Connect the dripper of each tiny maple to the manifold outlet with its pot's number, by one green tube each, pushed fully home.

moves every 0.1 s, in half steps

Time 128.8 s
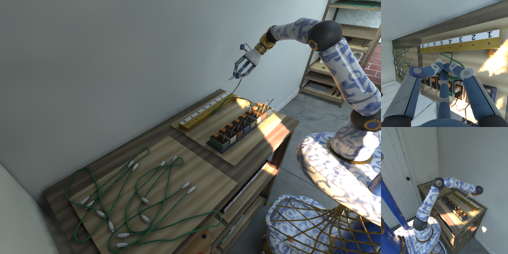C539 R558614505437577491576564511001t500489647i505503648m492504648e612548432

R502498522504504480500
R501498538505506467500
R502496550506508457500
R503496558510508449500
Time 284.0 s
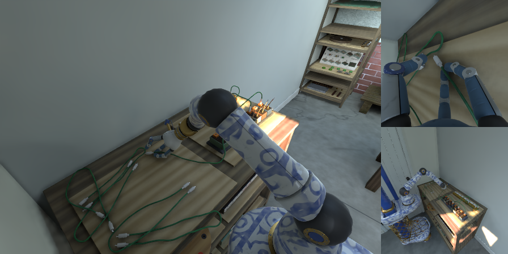C539 R457663413426567498567574502026t500453647i507504647m492504647e516566355

hold
Rt500509500
Rt500504502
Rt500504502
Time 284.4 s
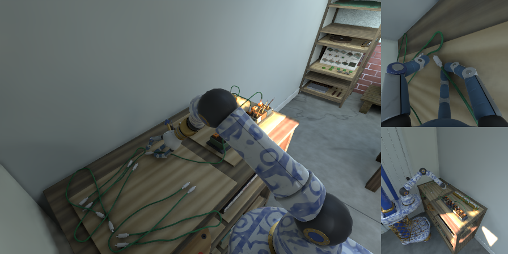C539 R457663413426567498567574501023t500459647i507504647m492504647e516566355

Rt500505502
Rt500507501
Rt500508500
Rt500509499
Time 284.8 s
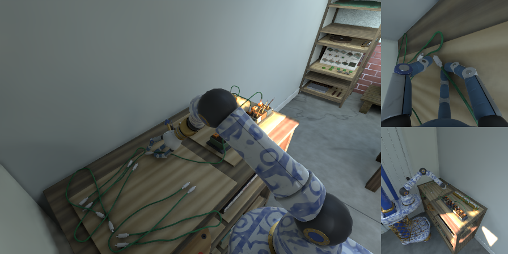C539 R457663413426567498567574501018t500465649i507504647m492504647e516566355

Rt500509499
Rt500509499
Rt500508499
Rt500508499
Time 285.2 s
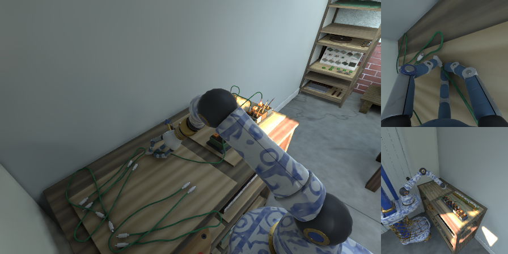C539 R457663413426567498567574501012t500475648i507504647m492504647e516566355

Rt500506499
Rt500505499i497499500m503498500
Rt500507499i495498500m505497499
Rm506497499
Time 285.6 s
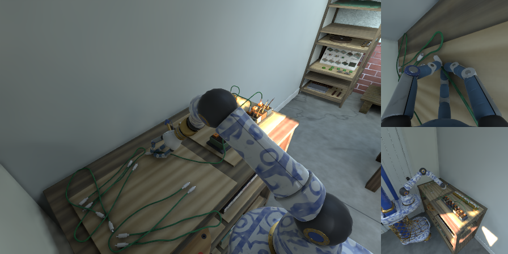C539 R457663413426567498567574501005t500484647i507503648m493504648e516566355

Rt500506500i493497499m507496499
Rt500506500
Rt500507499i496498498m504498498
Rt500506497i490495495m510495495
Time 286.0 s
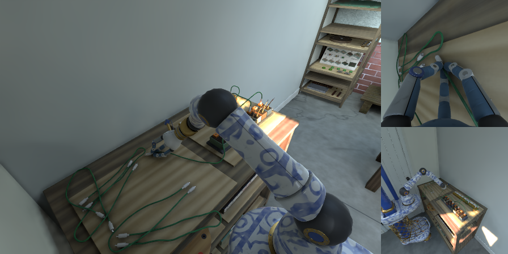C539 R457663413426567498567574501002t500487648i507503650m493503650e516566355

Rt500509495i486492492m514492492
hold
R500498500
R500496500
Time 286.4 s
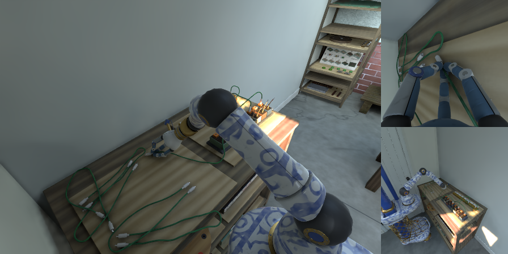C539 R457663413426567498567574501001t500487648i506503649m494502649e516566355

R500492500
R500490500
R500490500
R500490500t500510495i485492491m515493491
